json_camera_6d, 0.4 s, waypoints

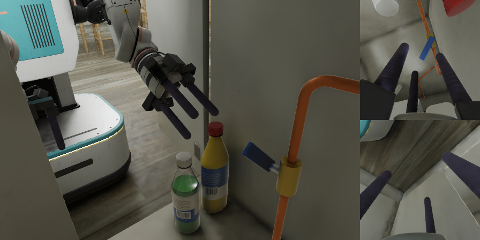R -342 83 569, 5 88 47, 81 -31 49, 116. L 34 -1 475, 59 71 -39, 80 -42 43, 66. Camera 698, -5 -88 -47
{"right": {"position": [-0.342, 0.083, 0.569], "rotation": [-0.580, -0.359, 0.731, 0.813, -0.313, 0.491], "gripper": 0.116}, "left": {"position": [0.034, -0.001, 0.475], "rotation": [-0.143, 0.568, 0.810, 0.797, -0.420, 0.435], "gripper": 0.066}}

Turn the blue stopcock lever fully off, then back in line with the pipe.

{"right": {"position": [-0.342, 0.083, 0.569], "rotation": [-0.580, -0.359, 0.731, 0.813, -0.313, 0.491], "gripper": 0.116}, "left": {"position": [0.090, 0.032, 0.387], "rotation": [0.007, 0.707, 0.707, 0.781, -0.445, 0.438], "gripper": 0.066}}
